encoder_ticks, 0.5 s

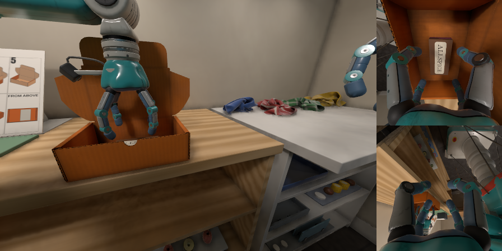R joints 57 77 -29 135 -69 81 117, 326 -206 145, 0 43 -90, -71 63 30, 47, tips 0 -30 123, 30 0 123, 0 30 123, -30 0 123. L joints 89 53 -73 113 -86 88 146, 422 151 71, 2 0 -100, 39 92 1, 89, tips 0 51 123, 51 0 123, 0 -51 123, -51 0 123. Torso joints 331. Base. Camera 171 8 162, 94 8 -33, 9 -100 0
2701,2923,1714,3585,1261,2971,3377,47,0,-30,123,30,0,123,0,30,123,-30,0,123,3061,2646,1215,3328,1068,3044,3705,89,0,51,123,51,0,123,0,-51,123,-51,0,123,331,0,0,2048

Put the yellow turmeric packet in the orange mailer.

2700,2924,1715,3585,1261,2971,3375,47,0,-30,123,30,0,123,0,30,123,-30,0,123,3053,2866,1281,3479,1164,3069,3788,113,0,63,123,64,0,123,0,-63,123,-64,0,123,331,0,0,2048
